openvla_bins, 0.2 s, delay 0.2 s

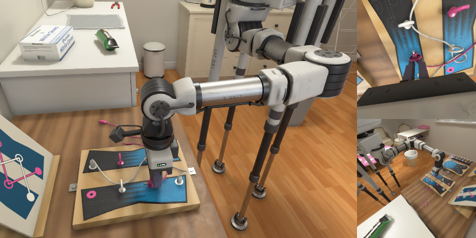R -53 146 590, -7 82 57, -23 -57 79, 11. Base. Camera 505, 6 -81 -58

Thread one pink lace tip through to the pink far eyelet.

128 128 128 128 128 128 94 128 128 128
